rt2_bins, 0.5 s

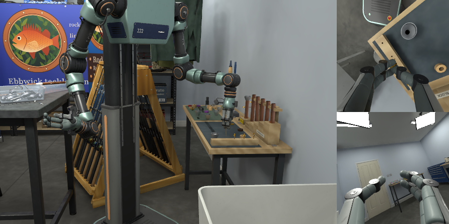R 79 -489 225, 29 -84 45, -86 -44 -27, 31, tips 0 -25 145, 12 23 147, -12 23 147. L 390 283 99, 3 -11 -99, -15 98 -12, 0, tips 0 4 144, 12 -2 145, -12 -4 145. Base. Camera 1120 -992 496, -65 73 -22, 74 67 1

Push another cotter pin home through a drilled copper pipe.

0 128 128 128 128 128 128 192 128 128 128 128 128 128 128 128 128 122 175 139 186 89 123 255 128 128 128 128 128 128 128 128 128 128 128 128
